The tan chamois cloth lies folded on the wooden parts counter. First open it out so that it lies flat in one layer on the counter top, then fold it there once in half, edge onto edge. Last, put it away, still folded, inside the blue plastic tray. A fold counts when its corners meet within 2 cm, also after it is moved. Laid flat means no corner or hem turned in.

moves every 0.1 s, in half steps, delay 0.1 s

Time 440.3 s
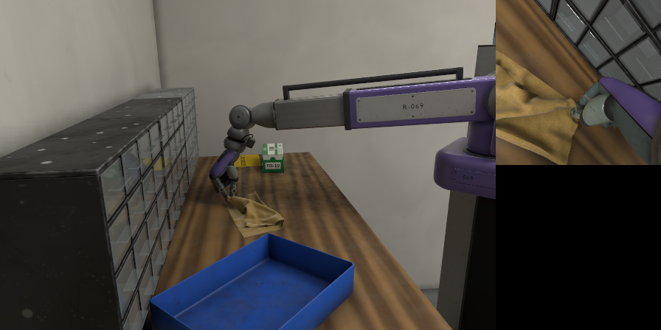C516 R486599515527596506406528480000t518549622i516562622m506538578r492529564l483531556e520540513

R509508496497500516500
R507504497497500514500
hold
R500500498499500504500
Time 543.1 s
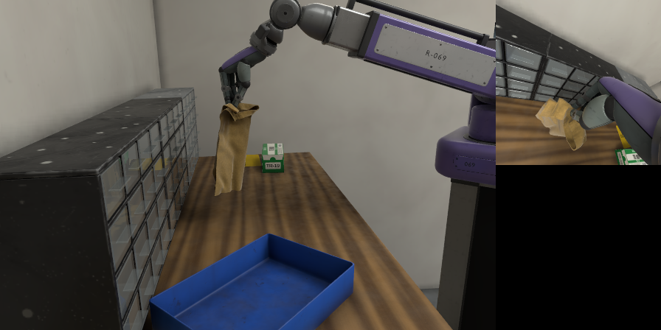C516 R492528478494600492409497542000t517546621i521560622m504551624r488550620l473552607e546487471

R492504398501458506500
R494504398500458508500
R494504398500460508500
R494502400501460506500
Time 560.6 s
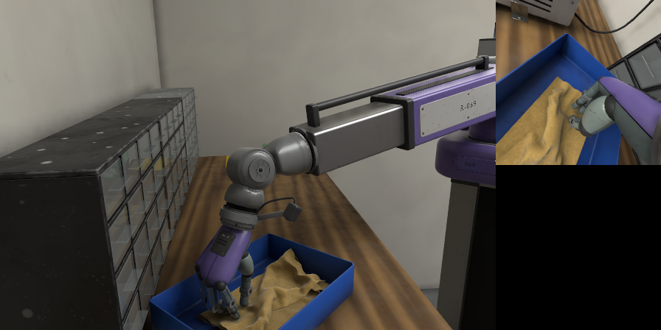C516 R494601387516597517435524428012t515534622i521561623m504561623r488562619l472563608e524541412

R485502486m500502501
R480500479
R478500479m500504501
R479500477
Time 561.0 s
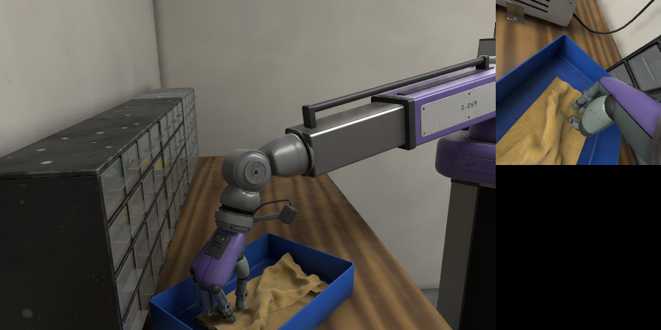C516 R492601385516597517435524428011t515534622i521560622m504559623r488562619l472563608e522542410

R480500481i499501500
R487500487m500504501
Rm500504501
Rm500505502
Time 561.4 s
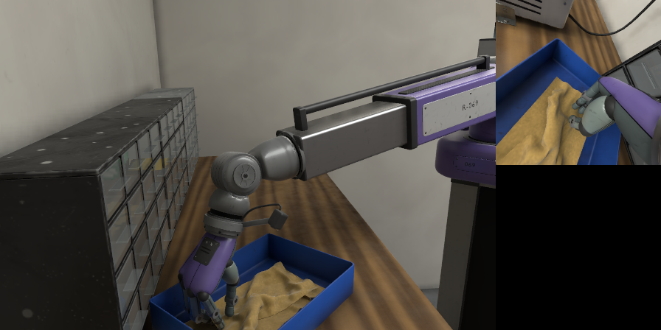C516 R488601381516597517435524428011t515534622i521561622m504560622r488562619l472563608e518542406

Ri500502500
hold
R502496500t500497500i501505501m500508502r500503500l500504500
R502490500t500493500i501509501m501513501r500507500l500507500
R502476502t500490500i501512501m501517501r500509500l500510500
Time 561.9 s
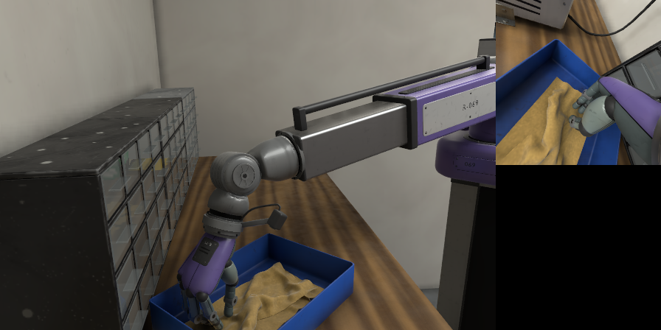C516 R488601381516597517435524428014t515534622i521562622m504562623r488562619l472564608e518542406

R502458502t500488500i500510500m501519499r500510500l500510499
R503450503500490502500t500490500i500509500m500509499r500510500l500509499
R505456503497476503500m499501499l500506499
R511464507497464503500i500503499m499496500
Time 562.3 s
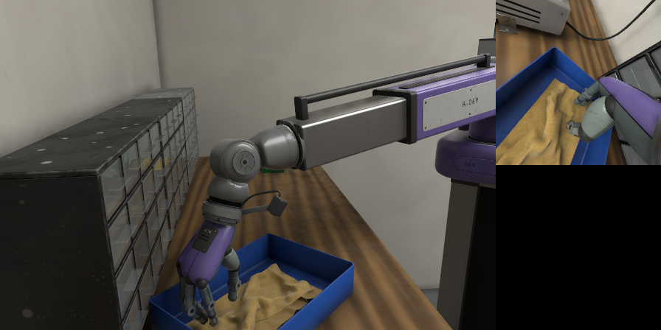C516 R488595381516597517435524428039t515523622i521574624m505580623r488572619l472575608e518536406

R516470510497460503500i500500499m499496500
R522476513497458505500
R525480516497460505500m500499500
R527482518497460505500
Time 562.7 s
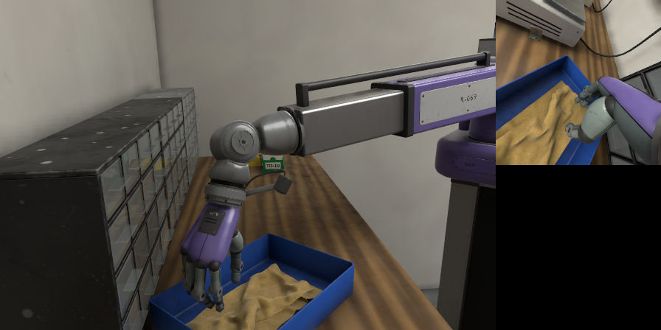C516 R490589382509598519453521414044t515518622i521577623m504578623r488578619l472579607e518532410

R529484519497460503500
R529488519497460503500
R531490519497458503500
R531492519497460503500
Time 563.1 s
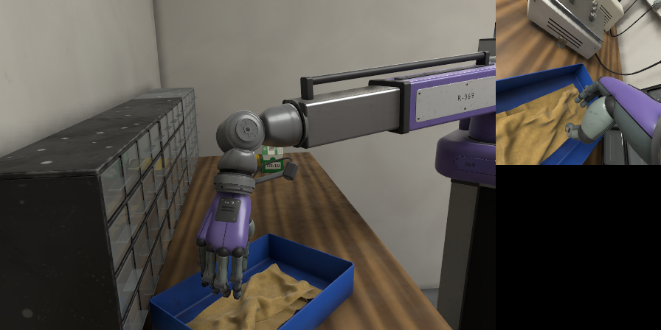C516 R496586386499598518480517404044t515518622i521577623m504577623r488578619l472579607e521530415

R529492519497460503500
R528494521497460503500
R530496521495458505500
R530500523497460505500
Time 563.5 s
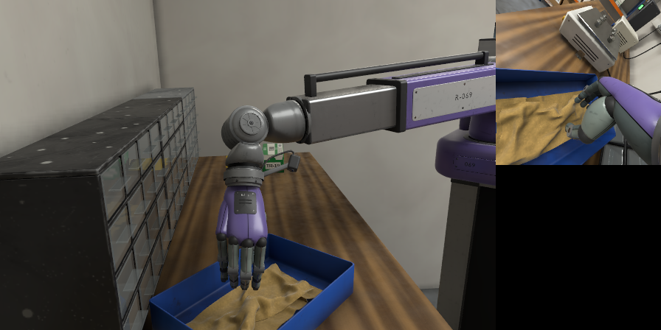C516 R501584389492599515507515401044t515518622i521577623m504577623r488578619l472579607e523529419

R530502523497460503500
R528502523497460503500
R528502523497460503500
R525504524497460505500
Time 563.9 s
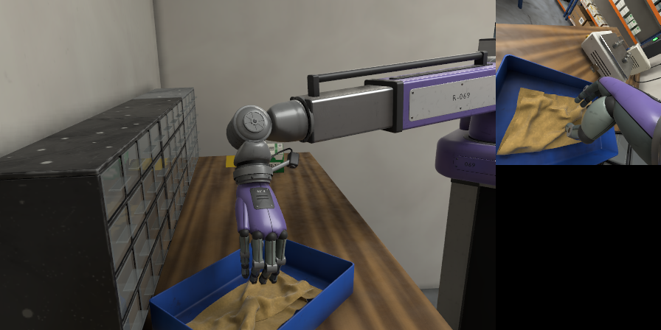C516 R506585393486599510530514405044t515518622i521577623m504577623r488578619l472579607e524529423

R525506524497460503500
R526506522497458503500
R526506522497458503500
R526508522499464506500
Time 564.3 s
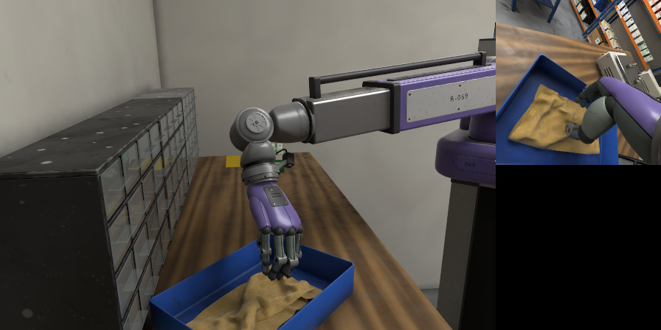C516 R511586397480598502556513419044t515518622i521577623m504577623r488578619l472579607e526531425

R527508525499474504500
R522506519500486502500
R512502511
hold
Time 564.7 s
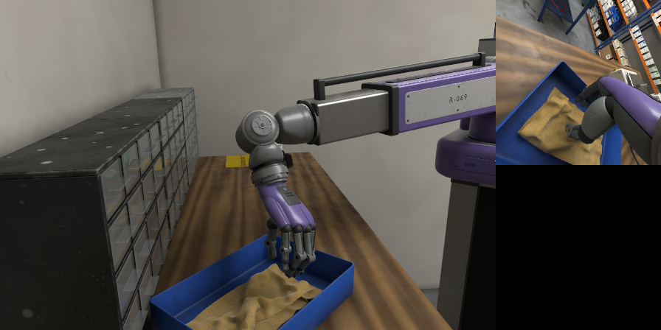C516 R515587401478597497570514430044t515518622i521577623m504577623r488578619l472579607e528532428

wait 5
R500500500
hold
hold
hold
R508506508497498497500
R517514516491496494500
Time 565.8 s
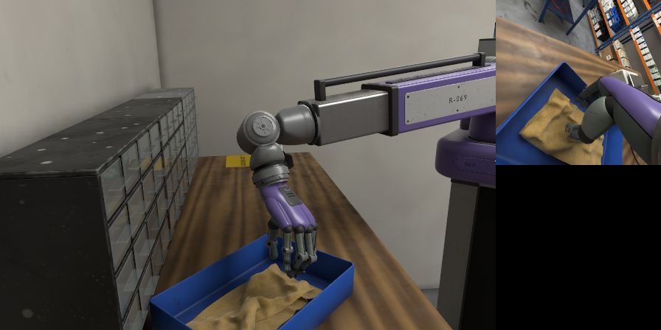C516 R516588401478597497571514431044t515518622i521577623m504577623r488578619l472579607e528532428

R522518521487494493500
R522518521489494493500
R520518519491496494500
R519516516495498497500
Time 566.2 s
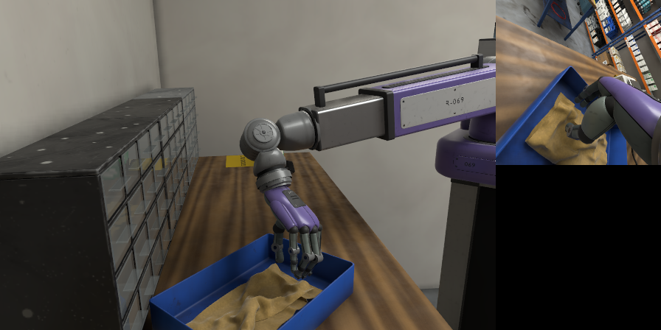C516 R520591404482598490573507432044t515518622i521577623m504577623r488578619l472579607e530536433

R512510509
R507504506498500500500
R502500502
hold
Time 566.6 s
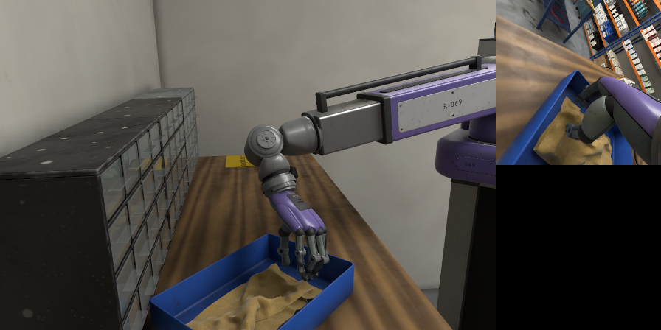C516 R522594406483598487574504433044t515518622i521577623m504577623r488578619l472579607e531539436

R500498500
R493492494502500500500
R482482488504500501500
R470476479505500503500
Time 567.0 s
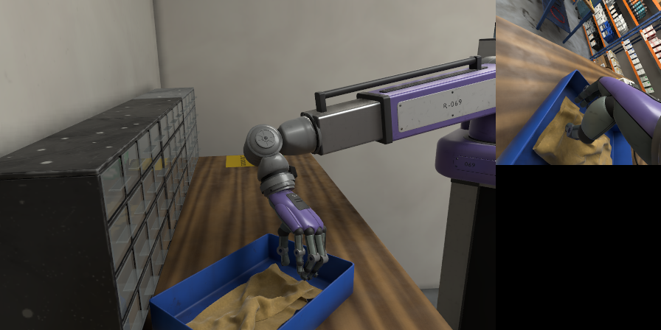C516 R521593406484598487574504433044t515518622i521577623m504577623r488578619l472579607e531539436

R459478472507500504500
R454484469507500504500
R450490468507500504500
R455496472505500503500
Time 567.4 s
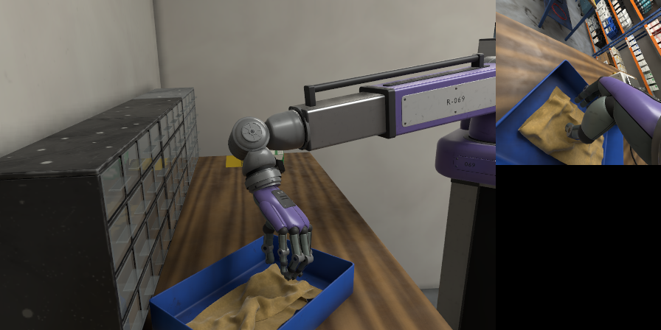C516 R515589401482598492574508433044t515518622i521577623m504577623r488578619l472579607e524535429

R464498476
R476500487
R489498493
hold
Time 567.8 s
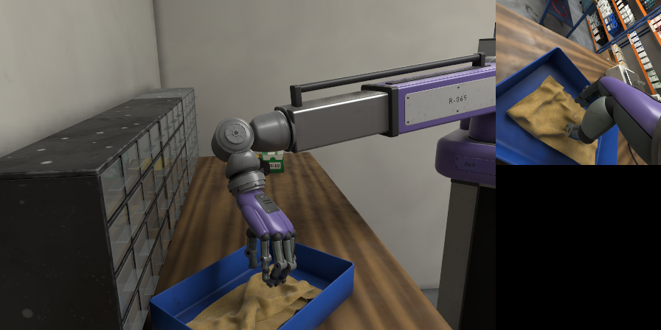C516 R507589397481598494574510433044t515518622i521577623m504577623r488578619l472579607e517534424

hold
hold
R494506501494504499500t500496500i500503500m500503500r500503500l500503499
R486514499488506497500t500493500i500507500m500507500r500507500l500507498
R482518496484508497500t500490500i500510500m500510500r500510500l500508498
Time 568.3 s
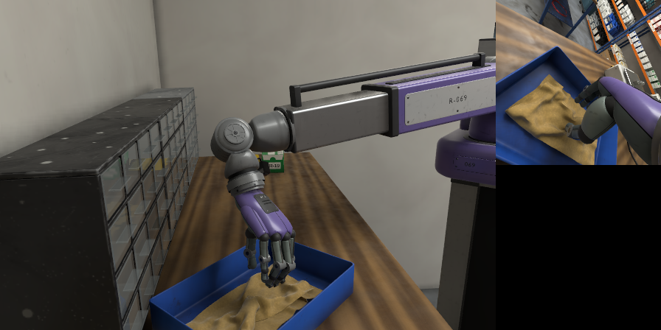C516 R506589396481598493573510433045t515518622i521577623m504578623r488578619l472579607e517534424

R483518494484508497500l500507498
R485516495488506497500m500504500r500504500
R486516497492504498500
R492508498494502499500
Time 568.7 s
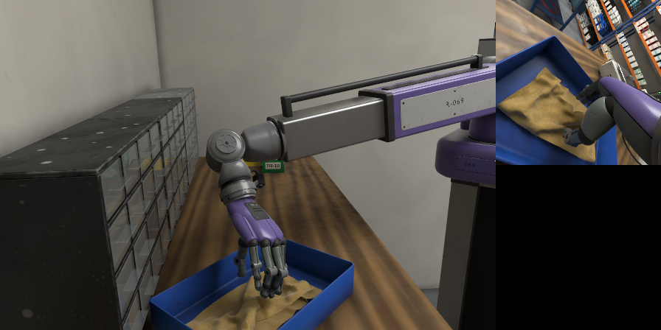C516 R503593395483597485570501429064t515509622i521587623m504587623r487588619l472588605e513540427

R498502500
hold
hold
R500508500
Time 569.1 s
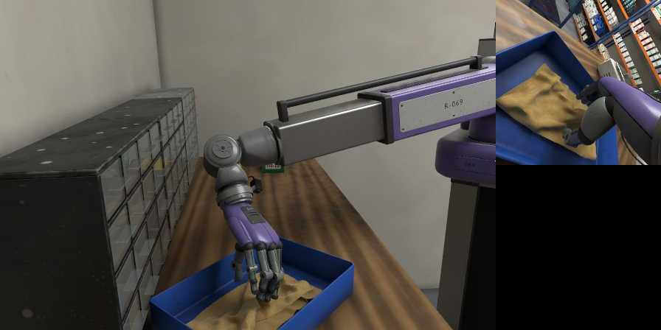C516 R502594394483597483569499428064t515508622i521587623m504587623r487588619l472588604e512541428

R500520500502502500500
R500526500
R500526500
R500522502
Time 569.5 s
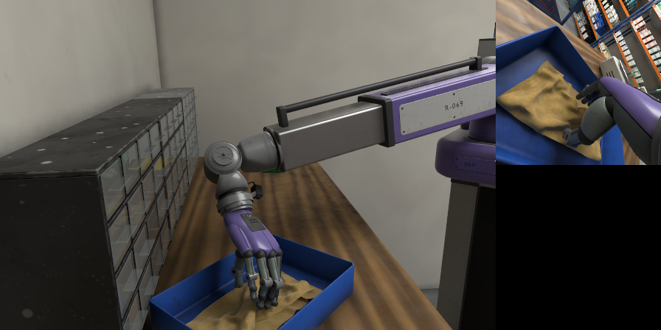C516 R502598394483597484569500427064t515508622i521587623m504587623r487588619l472588604e512544428

R502518502
hold
hold
Rt501500500
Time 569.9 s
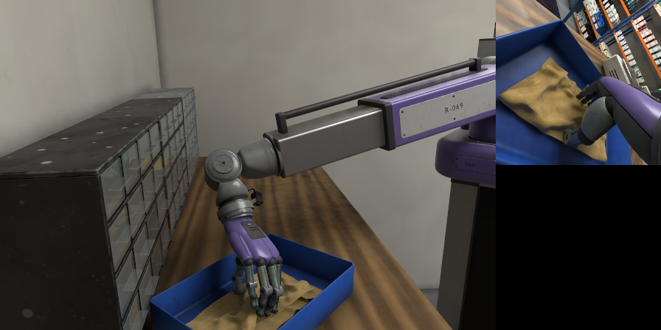C516 R501601394483597484569500427064t514508622i521587623m504587623r487588619l472588604e512547428

R500500500
hold
R500502500498500500500
R500502502497500497500t501500500
R500502502497500497500
R500504500497500497500
Rt502500500
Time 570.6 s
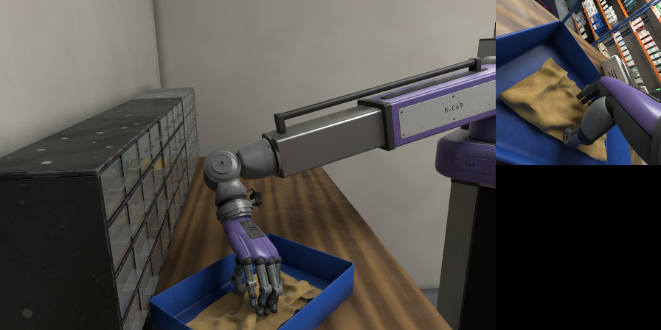C516 R501601394484597482569498427064t514508622i521587623m504587623r487588619l472588604e511547428

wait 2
R502504500500500500500
R502504498502500500500t502499500
Rt503499500
R500504500500498500500
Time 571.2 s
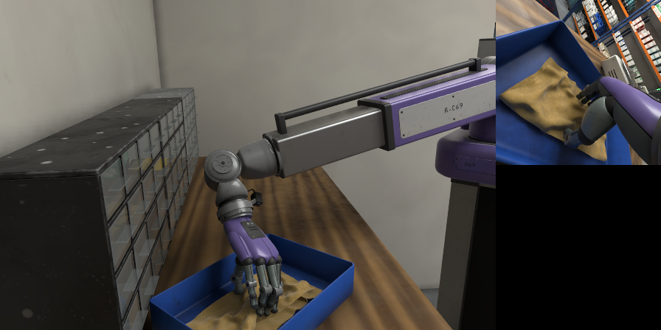C516 R501601395483597482569499427064t514508622i521587623m504587623r487588619l472588604e512547428

hold
R500502500500500500500
Ri500499500
Rt503500501
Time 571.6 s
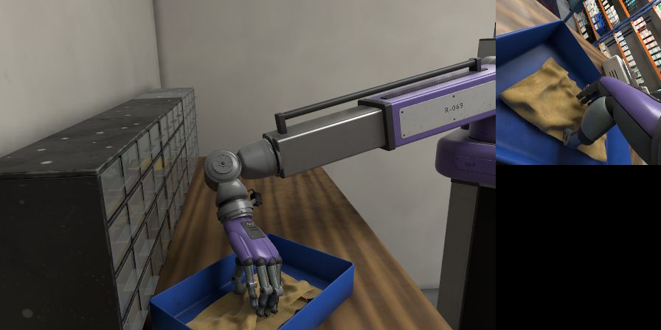C516 R501601394483597483569499428065t515508622i521588623m504587623r487588619l472588604e512547428

hold
R502504502498500498500
R502504502497500497500
hold
hold
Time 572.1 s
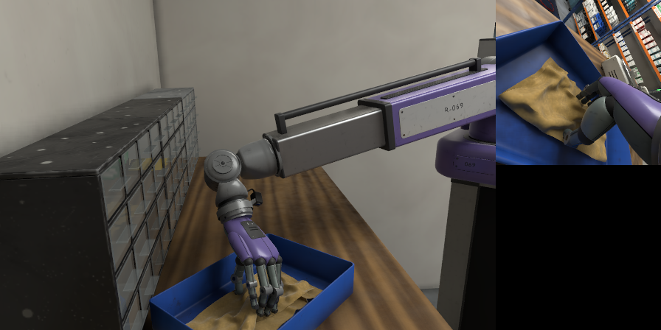C516 R502601394483597483569499428064t514508622i521587623m504587623r487588619l472588604e511547428

R502504498500498500500t504499500i500501500m500501500r500501500l500501500
R505506495t504495500i500505499m500505500r500505500l500504499
R506506493t504490500i500509499m500508500r500508500l500507497
R508504493500500500500t504486500i500513497m500511500r500510500l500508497
